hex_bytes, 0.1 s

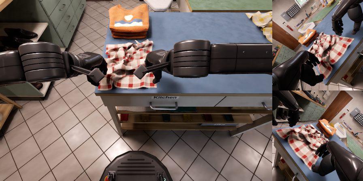R 60 375 308, -3 100 9, -31 -9 95, 36, tips 15 22 124, 21 73 125, 4 72 125, -13 73 122, -28 75 109. L -132 376 297, 3 100 9, -31 9 -95, 36, tips 15 -21 124, 21 -72 125, 4 -73 125, -13 -73 122, -28 -75 109. Base. Head 0 52. Camera 1304, 0 84 54, 100 0 0

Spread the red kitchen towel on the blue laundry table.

7FD80585A8008008009FB8008008008008008008008008008008008008008008008008088598008008009F7800800800800800800800800800800800800800800800800800800800800
